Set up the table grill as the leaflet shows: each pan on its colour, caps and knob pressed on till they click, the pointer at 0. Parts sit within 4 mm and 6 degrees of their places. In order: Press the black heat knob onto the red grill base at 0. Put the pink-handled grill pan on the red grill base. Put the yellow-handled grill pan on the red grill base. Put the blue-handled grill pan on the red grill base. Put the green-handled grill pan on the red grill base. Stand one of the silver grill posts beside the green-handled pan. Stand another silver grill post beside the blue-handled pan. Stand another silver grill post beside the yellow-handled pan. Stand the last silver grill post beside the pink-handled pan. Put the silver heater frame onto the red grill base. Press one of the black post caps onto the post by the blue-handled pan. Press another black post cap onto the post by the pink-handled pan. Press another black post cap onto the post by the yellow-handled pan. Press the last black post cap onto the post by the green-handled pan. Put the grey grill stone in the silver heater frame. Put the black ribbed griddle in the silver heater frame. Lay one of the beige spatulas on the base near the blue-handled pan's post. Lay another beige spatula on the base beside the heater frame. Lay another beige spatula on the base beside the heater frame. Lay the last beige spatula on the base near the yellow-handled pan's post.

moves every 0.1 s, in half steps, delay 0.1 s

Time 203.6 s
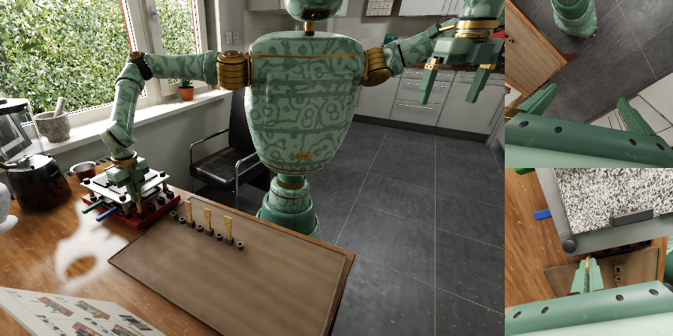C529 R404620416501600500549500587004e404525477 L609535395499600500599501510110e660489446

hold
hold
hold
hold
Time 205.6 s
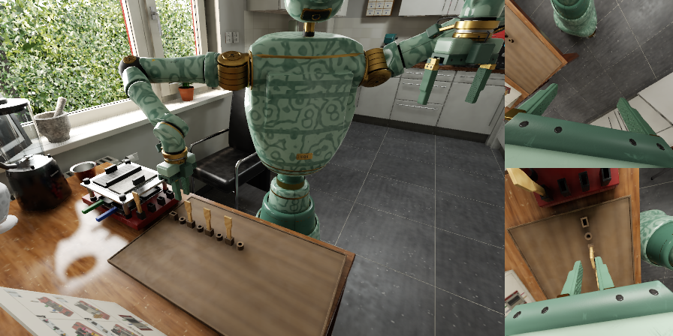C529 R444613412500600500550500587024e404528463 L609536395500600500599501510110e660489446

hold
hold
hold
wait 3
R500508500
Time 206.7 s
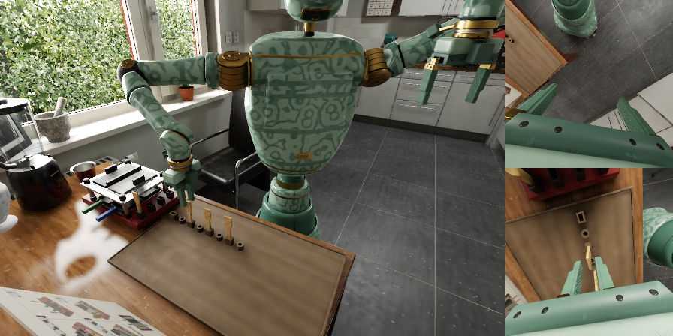C529 R447620411501600500549499587024e404529459 L609535395499600500599501510110e660489446

R499526502500500500500
R499514502
hold
hold
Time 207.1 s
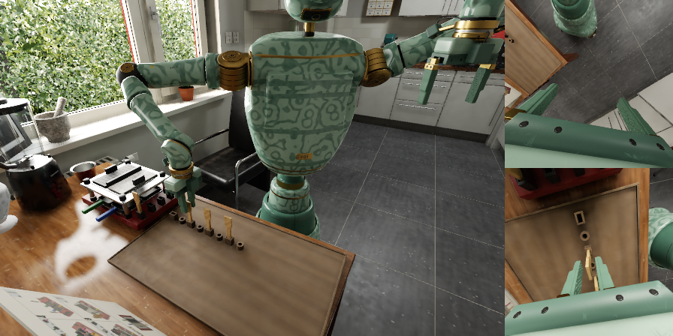C529 R447625412501600500550499587024e404531456 L609535395499600500599501510110e660489446

R500498500500500500476
hold
hold
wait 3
R502486501
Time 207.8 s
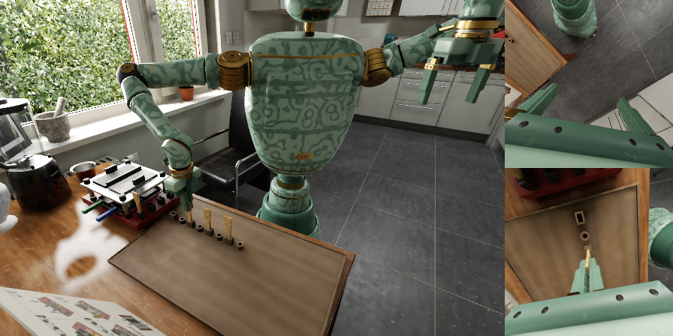C529 R446625412501600501550499587004e404531456 L609535395499600500599501510110e660489446

R500468500
R497444501
R496430503
R486436506
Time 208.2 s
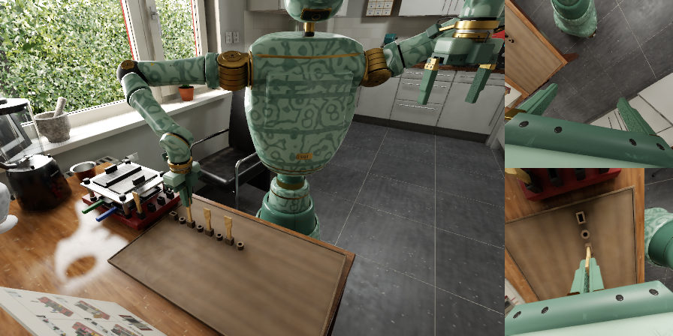C529 R446619411501600500550499587004e404529459 L609536395499600500599501510110e660489446

R471450512
R446468522e500484565
R421480531e504484579
R401488539e509482586
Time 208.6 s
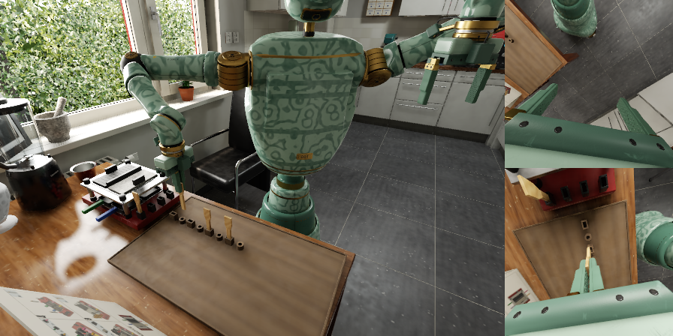C529 R440608414501600500549499587004e404525470 L609536395499600500599501510110e660489446

R392492543e514482582
R398500540e514488564
R413508534502498501500e511494544
R439516522
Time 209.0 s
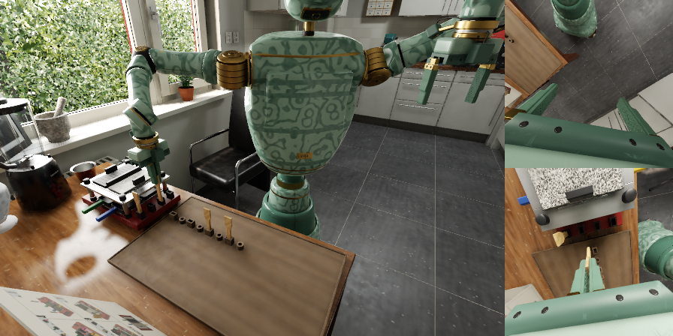C529 R419606422501600500549499587004e406522487 L609536395499600500599501510110e660489446

R464518513
R484510505499500502500
hold
R501500503
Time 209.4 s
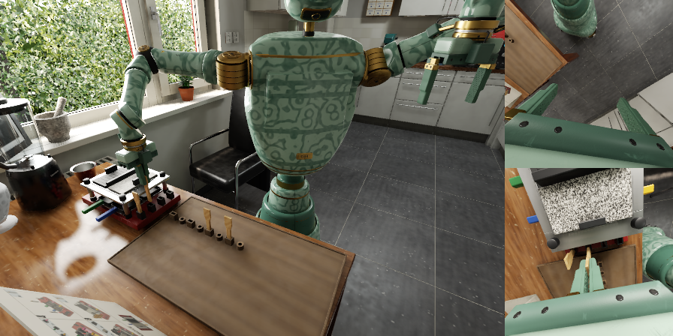C529 R410609425501600501549499587004e407522489 L609535395499600500599501510110e660489446

R502500501
hold
hold
hold
R500502500
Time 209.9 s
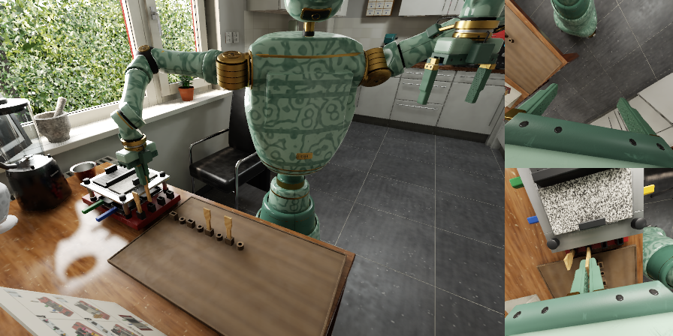C529 R410609425501600501549499587004e407522490 L609535395499600500599501510110e660489446

R500506500
R500510500
R499510502498500499500
R499510502
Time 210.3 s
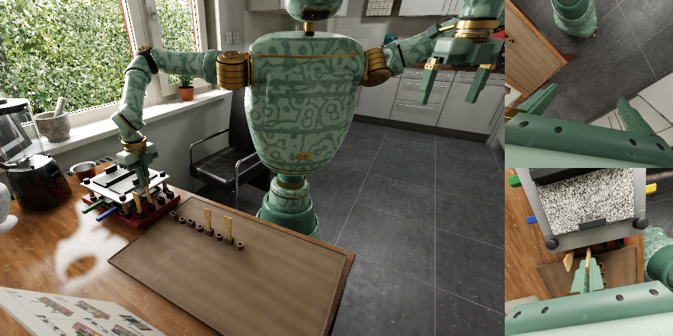C529 R410611425501600501549499587004e407522489 L609535395499600500599501510110e660489446

R500510500
R500510500
R500512500
R500512500
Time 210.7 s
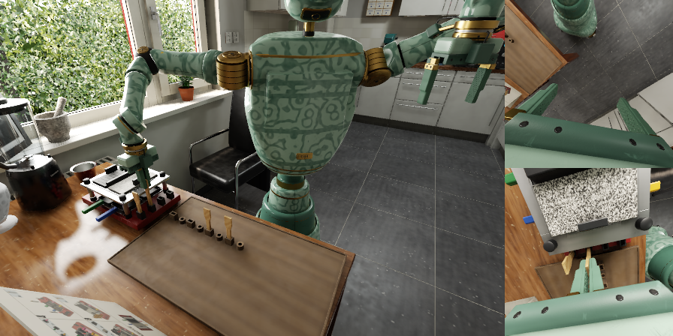C529 R410613425501600500549500587004e406522488 L609535395499600500599501510110e660489446

R500510500
R500510500
R502510501
R501510503
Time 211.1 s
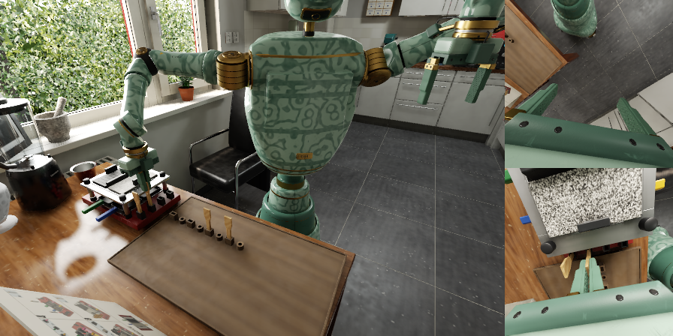C529 R410616425501600500549500587004e406523487 L609535395499600500599501510110e660489446

R499512502
R500512500
R500510500
R500510500e499508497
